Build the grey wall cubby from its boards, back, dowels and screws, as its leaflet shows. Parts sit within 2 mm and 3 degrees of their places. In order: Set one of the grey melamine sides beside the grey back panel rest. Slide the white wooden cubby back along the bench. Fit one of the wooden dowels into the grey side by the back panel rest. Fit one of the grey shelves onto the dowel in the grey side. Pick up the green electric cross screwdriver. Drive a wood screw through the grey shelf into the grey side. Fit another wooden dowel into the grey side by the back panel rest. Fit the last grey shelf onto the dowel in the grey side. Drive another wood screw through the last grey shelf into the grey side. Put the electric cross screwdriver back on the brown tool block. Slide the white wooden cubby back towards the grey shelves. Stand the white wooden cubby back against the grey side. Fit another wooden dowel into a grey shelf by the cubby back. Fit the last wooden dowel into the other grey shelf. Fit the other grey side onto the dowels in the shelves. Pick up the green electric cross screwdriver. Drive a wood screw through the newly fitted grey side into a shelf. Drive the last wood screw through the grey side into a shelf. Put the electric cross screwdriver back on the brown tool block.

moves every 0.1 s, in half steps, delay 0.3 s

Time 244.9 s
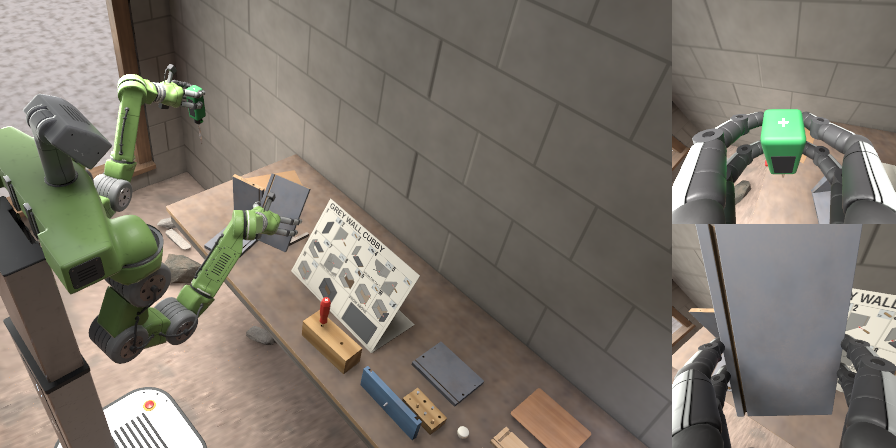C542 R478810592529556578592507461123t518429647i518568647m482568647r482429647e420815492 L406760679556543571578500438035t519524646i518473645m482474645r482525646e356795592

R439556542525476493500
R441552536528472493500
R443548532529470494500
R442548529534468495500
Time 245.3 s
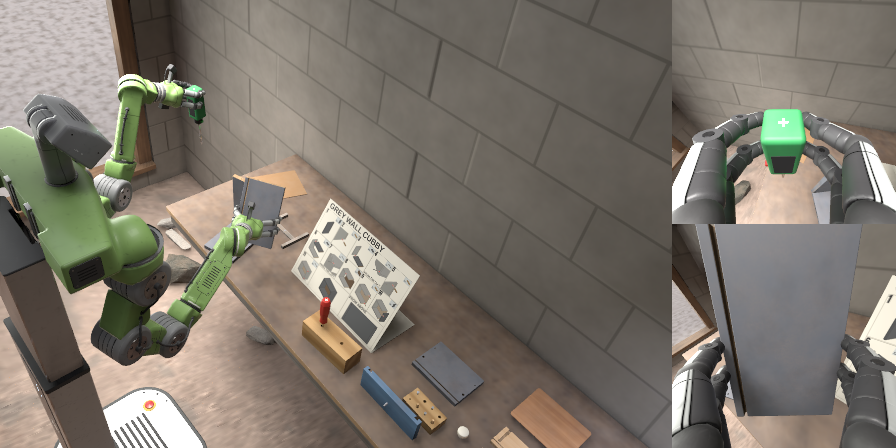C542 R462825606517541589597506478123t518429647i518568647m482568647r482429647e414824487 L406760679556543571578500438035t519524646i518473645m482474645r482525646e356795592

R439548527535464496500
R442548524537464498500
R450546520535468499500
R471546512524480500500
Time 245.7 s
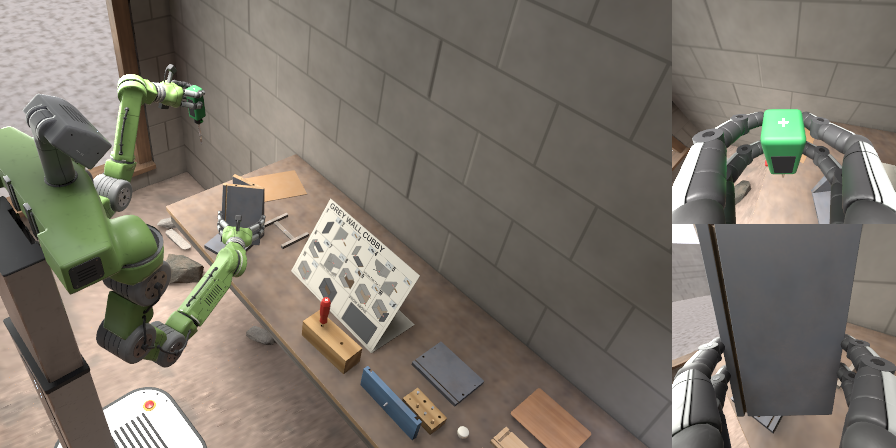C542 R448836613497520598600503502123t518429647i518568647m482568647r482429647e412831485 L406760679556543571578500438035t519524646i518473645m482474645r482525646e356795592

R489542504
R496524499
hold
R500496497
